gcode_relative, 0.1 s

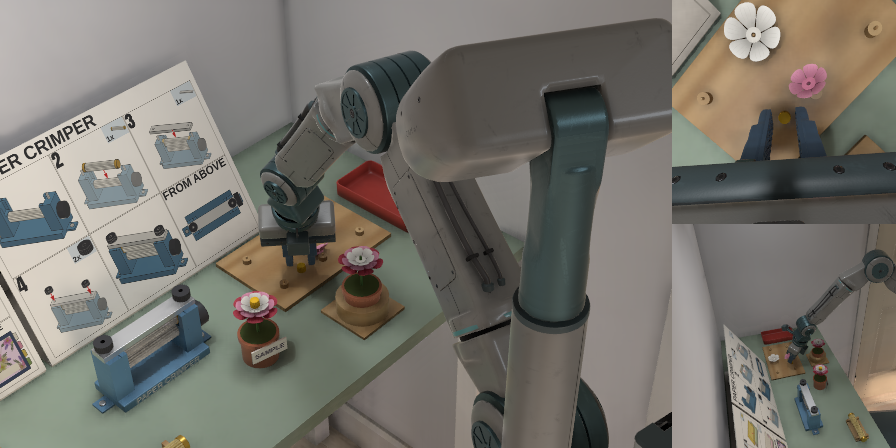R 676 -97 37, 28 -17 -95, -53 -85 0, 22. Camera -467 574 1158, 66 -42 -62, -57 -82 -4

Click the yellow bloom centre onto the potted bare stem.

G91 G1 X-0.2 Y-0.1 Z-2.0 A0.0 B0.0 C0.0 S20.9
